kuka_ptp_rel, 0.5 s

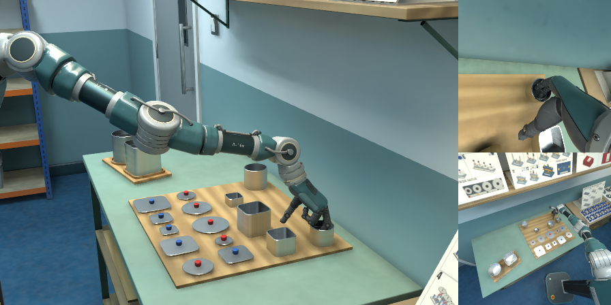R joints -28 58 48 36 48 -55 40, 91 -826 869, 11 20 -97, -23 -95 -22, 86, tips 15 -12 123, 20 101 125, 3 77 124, -9 38 59, -21 38 55. Torso joints 826. Base. Camera -1221 -682 1510, 95 4 -32, 3 -100 -2

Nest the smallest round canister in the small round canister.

PTP_REL {A1 1.22, A2 -0.05, A3 -0.88, A4 -1.17, A5 -0.17, A6 0.74, A7 -0.43}
GRIP(86.0)
